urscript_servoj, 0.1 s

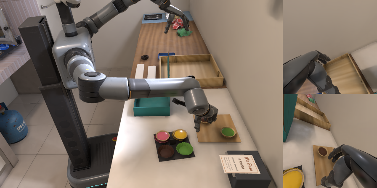R joints 46 97 -55 85 128 -50 -45, 564 -503 78, 1 2 -100, 83 56 2, 60, tips 17 9 124, 27 85 125, 6 85 125, -13 40 66. L joints 108 43 -68 74 -101 87 -126, 606 -24 336, 0 0 -100, -100 0 0, 96, tips 17 13 122, 29 -106 123, 6 -107 125, -18 -107 121. Torso joints 557. Base. Camera 226 -1103 712, 11 81 -57, 98 -19 -8
servoj([0.8077, 1.6884, -0.9673, 1.4864, 2.2289, -0.8788, -0.7821]) # right
rq_move(96) # right
set_thumb([0.017, 0.009, 0.124]) # right
set_index([0.027, 0.085, 0.125]) # right
set_middle([0.006, 0.085, 0.125]) # right
set_ring([-0.013, 0.040, 0.066]) # right
servoj([1.8764, 0.7567, -1.1897, 1.2863, -1.7703, 1.5127, -2.2059]) # left
rq_move(0) # left
set_thumb([0.017, 0.013, 0.122]) # left
set_index([0.029, -0.106, 0.123]) # left
set_middle([0.006, -0.107, 0.125]) # left
set_ring([-0.018, -0.107, 0.121]) # left
set_torso([0.557])
set_base([0.000, 0.000, 0.0000])

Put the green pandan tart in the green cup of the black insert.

servoj([0.9002, 1.4917, -0.9524, 1.2435, 2.1049, -0.9582, -0.7596]) # right
rq_move(97) # right
set_thumb([0.017, 0.008, 0.124]) # right
servoj([1.8762, 0.7571, -1.1895, 1.2860, -1.7693, 1.5135, -2.2066]) # left
set_base([0.000, 0.000, -0.0001])
